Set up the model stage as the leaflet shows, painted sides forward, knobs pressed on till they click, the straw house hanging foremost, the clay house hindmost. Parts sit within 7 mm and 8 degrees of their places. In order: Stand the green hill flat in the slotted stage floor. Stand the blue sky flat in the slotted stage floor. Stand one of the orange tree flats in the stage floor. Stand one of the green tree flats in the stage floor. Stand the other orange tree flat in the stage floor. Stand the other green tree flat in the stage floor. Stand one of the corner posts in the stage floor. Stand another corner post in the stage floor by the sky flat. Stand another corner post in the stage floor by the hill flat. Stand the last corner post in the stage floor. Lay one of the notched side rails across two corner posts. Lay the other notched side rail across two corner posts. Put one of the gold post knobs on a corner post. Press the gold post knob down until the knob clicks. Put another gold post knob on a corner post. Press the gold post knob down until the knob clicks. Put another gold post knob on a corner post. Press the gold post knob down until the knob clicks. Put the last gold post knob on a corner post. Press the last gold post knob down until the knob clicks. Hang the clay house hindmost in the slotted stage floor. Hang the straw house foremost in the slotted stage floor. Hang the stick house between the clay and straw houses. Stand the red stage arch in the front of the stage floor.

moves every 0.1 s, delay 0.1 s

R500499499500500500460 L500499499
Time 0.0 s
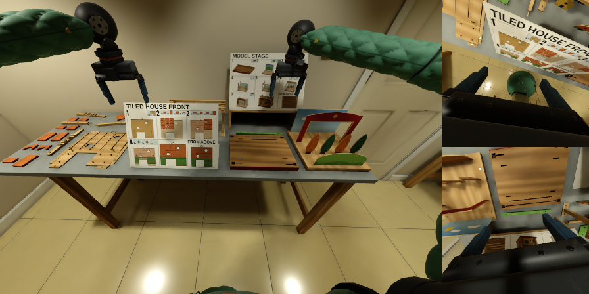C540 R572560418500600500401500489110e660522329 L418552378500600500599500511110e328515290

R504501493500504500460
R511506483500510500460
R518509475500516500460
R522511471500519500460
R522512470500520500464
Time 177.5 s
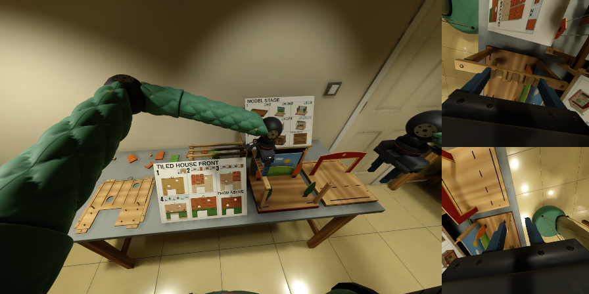C540 R645606339500600500511500401040e695547223 L548628370500600500489500599097e426537360

hold
hold
hold
L499499498
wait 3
L499503499
L499507499
L499506498
L499502498500500500513
hold
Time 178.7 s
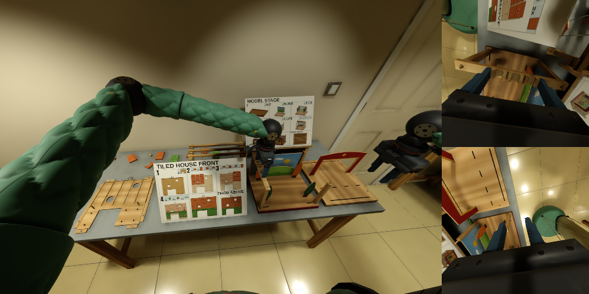C540 R645606339500600500511500401040e695547223 L548631370500600500489500599097e426539360

L499499499
hold
L499496499
L498485499
L493474499501499499500
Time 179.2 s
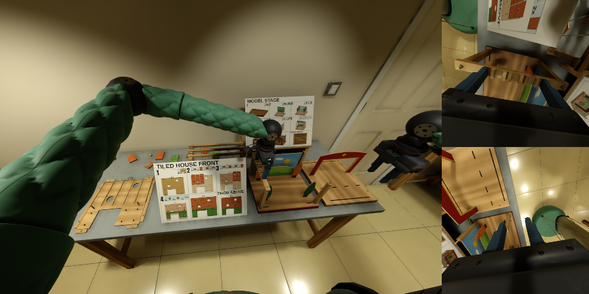C540 R645606339500600500511500401040e695547223 L548631370500600500489500599110e426539360

L476475498502496499500e479483496
L457482497502494500500
L445488497502493500500
L443491497503492500500
L441492497503491500500
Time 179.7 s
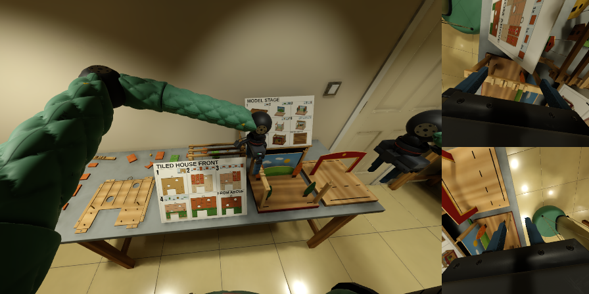C540 R645605339500600500511500401040e695547223 L533621369500600503482497598110e411531357

L442492496503492500500e450491484
L444492496502492499500e452493482
L444491497502492499500e451493479
L442492497503492500500
L442491496503492500500
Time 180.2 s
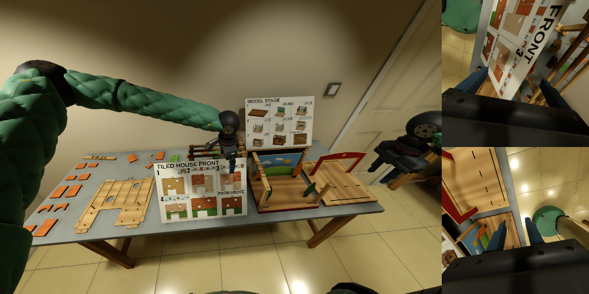C540 R646606339500600500511500401040e696547223 L504618368501600508468493594110e384526346

L441491497503492499500
L443492497502493499500e452498469
L442492497502493499500e454497466
L443491496503492499500e454498463
L443491496503492499500e456503461
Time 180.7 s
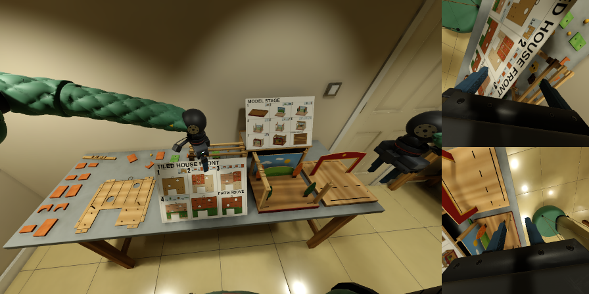C540 R646606340500600500511500401040e696547223 L475614367501599513455489589110e357524329

L442491497503492499500e457503458
L443492497502492499500e459505457
L442492497503492499500e461506454
L442492497503492499500e464508453
L445493497503492499500e468507454
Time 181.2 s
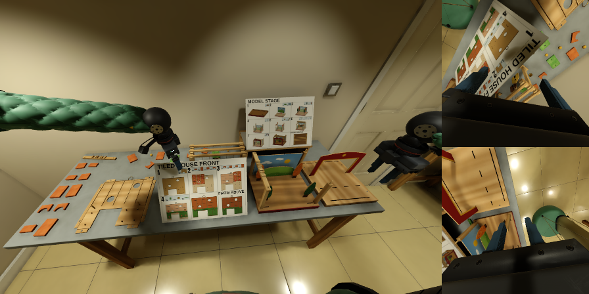C540 R646606340500600500511500401040e697547223 L447610365501598518443486581110e334525305

L465495498e481505472
L486498499
hold
hold
hold
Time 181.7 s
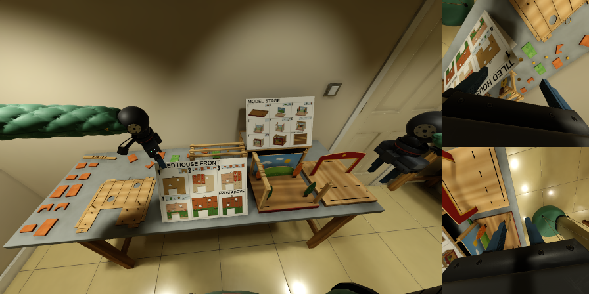C540 R647606340500600500511500401040e697547224 L432608365501598521437484576110e325527292

hold
L475499500501497499500
L453501504502493498500
L441505509503491497500e477515458
L445509514504492498500e484513468
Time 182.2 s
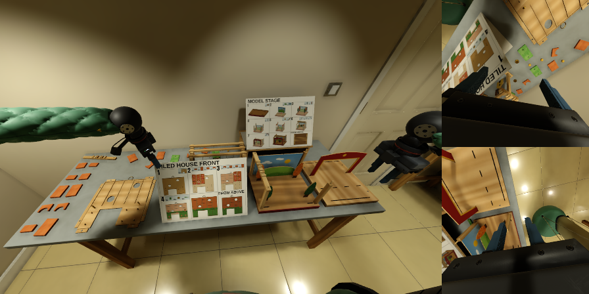C540 R646606340500600500511500401040e696547223 L423609365501598522434484573110e319530283

L448514519503492498500e489512476
L451517522503492498500e491512480
L452519524503492498500e492512483
L452519524503493498500e494511487
L451519524503492498500e496510491
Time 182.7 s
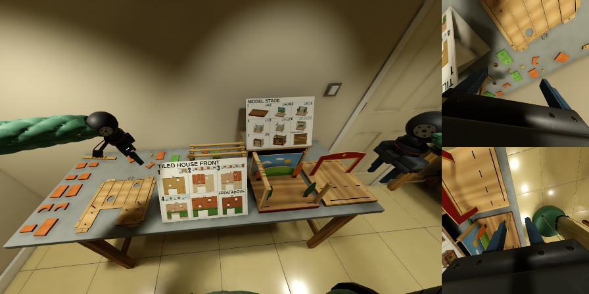C540 R647606340500600500511500401040e697547224 L397617375502596527423484562110e313537268

L449519523504492498500e497509492
L451519523504492497500
L452519523503493497500
L452519523503493498500
L452519523503493498500
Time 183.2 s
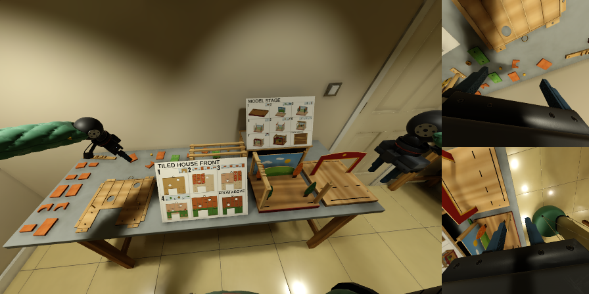C540 R647605340500600500511500401040e697547224 L372627388502595532415485550110e312541263

L451520524504492497500e502504507
L453518524504492497500
L451518524503492497500
L451519523503493497500
L452519524503493497500
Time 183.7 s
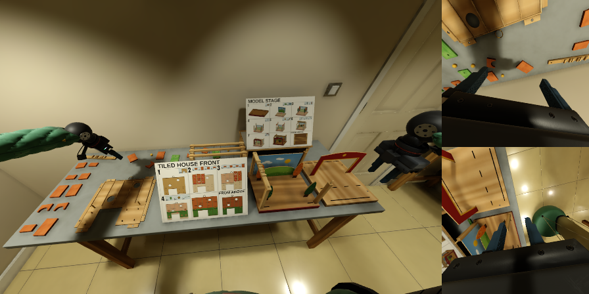C540 R647605340500600500511500401040e697547224 L347637400502593537408487538110e312545265

L453519524504492497500
L452519524504492497500e507508522
L451519524503492497500
L452518524503493497500
L453519524503493497500
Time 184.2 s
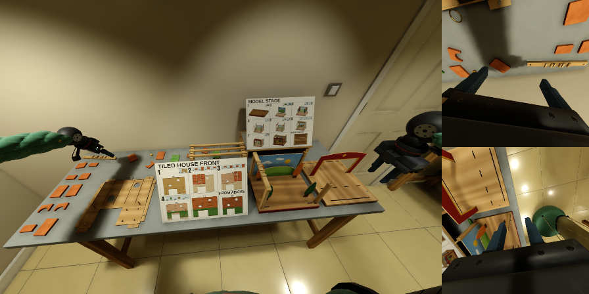C540 R647606340500600500511500401040e697547223 L322648412502591542404491525110e315550272

L453518523504493497500
L453518524504493497500
L453519523503493496500
L454518524503493496500
L458516522503493497500
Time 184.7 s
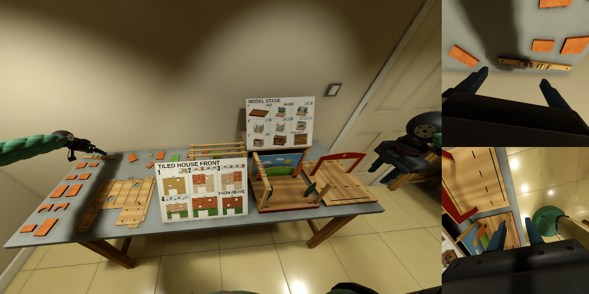C540 R647606340500600500511500401040e697547223 L297659424503588547401497513110e320560284

L465513518503494498500
L480507510
L494502503
hold
hold
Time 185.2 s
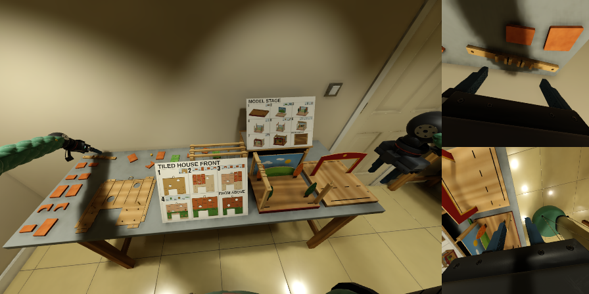C540 R647606339500600500511500401040e698547222 L282665431502587550400500505110e328571294

hold
hold
L502499500
L503499500
hold
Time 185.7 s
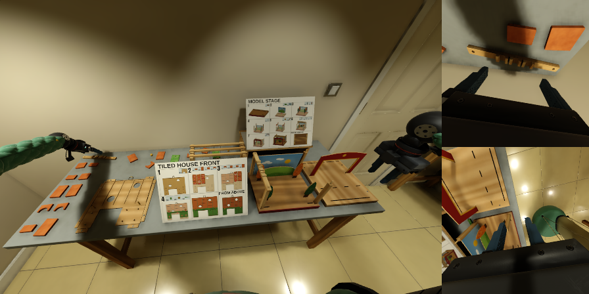C540 R647606340500600500511500401040e697547223 L283665431502587550400500505110e328571295

hold
hold
hold
L502508504500499499500
L503517508
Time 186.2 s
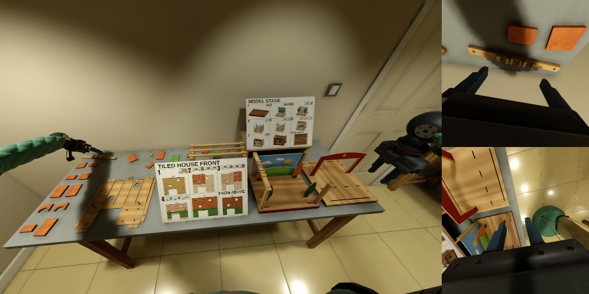C540 R647606340500600500511500401040e697547223 L283665432502587550400500505110e328570295

L504524508
L501522504
L501518500
L500509498
L500503498
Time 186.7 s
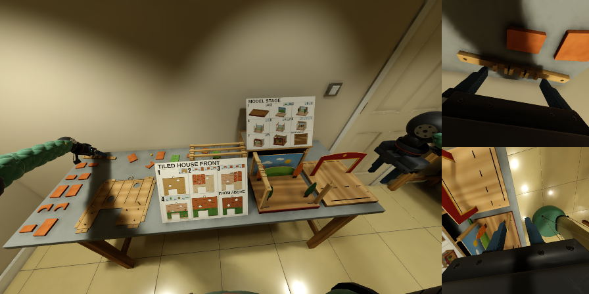C540 R647606339500600500511500401040e697547222 L284676435503587550400501504110e334579301

hold
hold
hold
L501499499500500500460
L500499498500500500460
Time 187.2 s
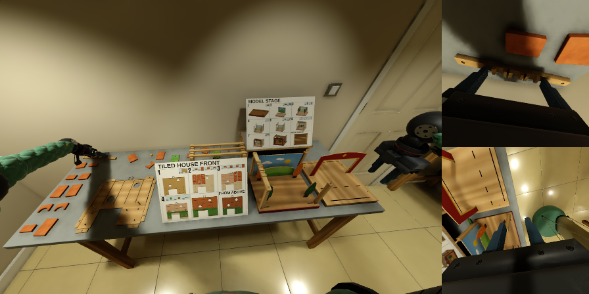C540 R647606340500600500511500401040e697547223 L284677435502587550400501504110e335580302

L500498498500500500460
L500497498500500500460
L501497499500500500490
L501498499500500501490
L503492498500500501490
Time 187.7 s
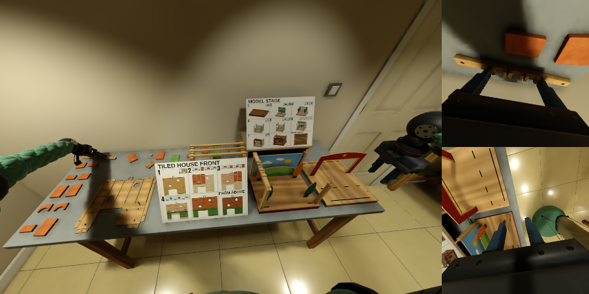C540 R647606340500600500511500401040e697547223 L284677435503587550400501504097e335580302

L505480497e495486500
L516472496500502500500
L534471493499504500500
L548473490498506500500
L553474489498507501500
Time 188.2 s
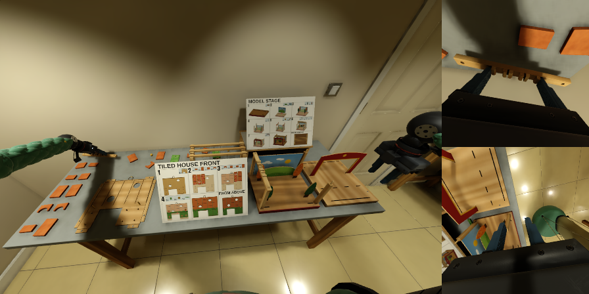C540 R647605339500600500511500401040e698547222 L291669433503587549400499506097e329570296

L554475489498507501500
L554475490498507500500
L554475490497507500500e496480495
Re500499508 L555474489497507500500e498479499
L555474489498507500500
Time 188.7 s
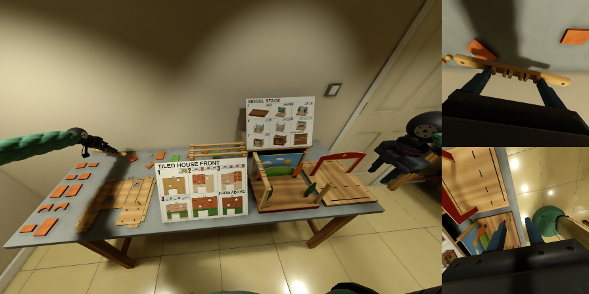C540 R647605340500600500511500401040e697547223 L318656429507589546402498518097e322556288

L553474489498507500500
L554476489498507500500
L555474490498507500500
L555474490499507500500e503486505
L554475490499507500500
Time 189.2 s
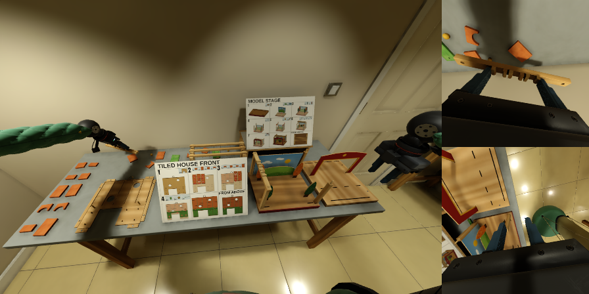C540 R647605340500600500511500401040e697547223 L346644425511590542405498530097e320547285

L553475490498507500500
L553476489498507500500
L554475489499507500500e507488512
L553475490499507500500
L553474490499507500500
